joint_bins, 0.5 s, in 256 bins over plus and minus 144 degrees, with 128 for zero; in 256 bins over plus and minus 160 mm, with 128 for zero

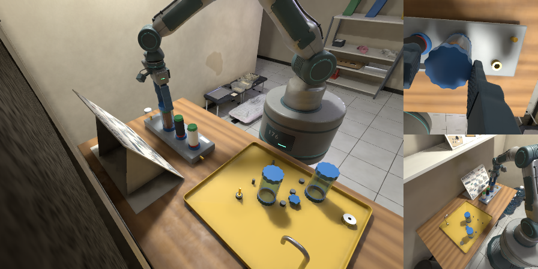R joints 34 36 86 0 58 156, 538 -344 158, 0 0 -100, -18 -98 0, 63. Torso joints 142. Base. Camera 857 329 569, -47 -61 -64, -77 63 -4

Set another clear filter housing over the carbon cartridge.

128 126 126 128 131 127 189 128 128 128 128
